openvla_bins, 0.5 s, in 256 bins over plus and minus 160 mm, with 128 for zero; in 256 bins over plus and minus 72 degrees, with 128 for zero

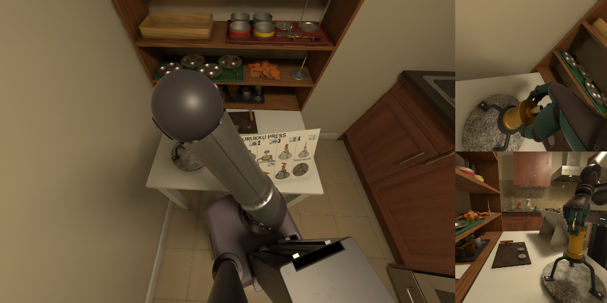R -228 -109 766, 0 53 85, -59 -68 43, 51, tips 16 13 124, 25 79 125, 6 79 125, -10 42 56, -22 41 51. Base. Camera 835, 0 -52 -86

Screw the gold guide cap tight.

128 127 126 129 165 189 94 128 128 128 128 128 128 128 128 128 128 128 128 128 128 128 128 128 128
